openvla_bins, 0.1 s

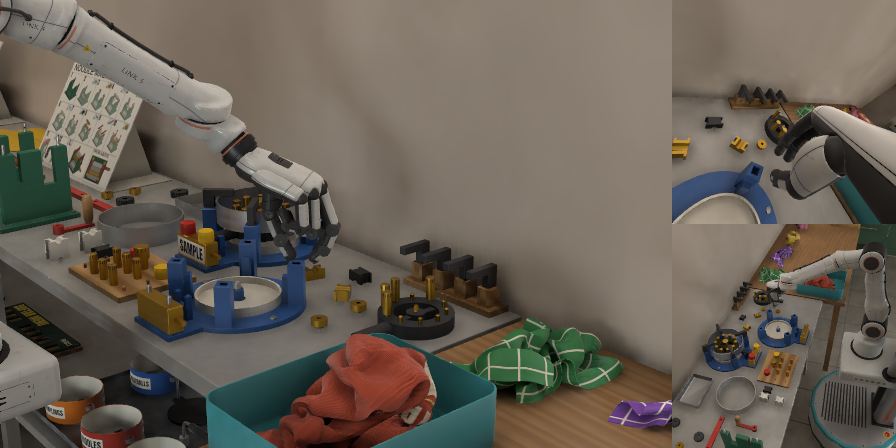R -57 44 1760, 11 95 31, 97 -4 -22, 24, tips 21 43 177, 33 89 178, 9 89 178, -14 57 94, -30 55 85. Base. Camera 1513, -1 -95 -31

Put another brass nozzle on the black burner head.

110 126 135 128 128 128 45 128 128 128 128 128 128 128 128 128 128 128 128 128 128 128 128 128 128
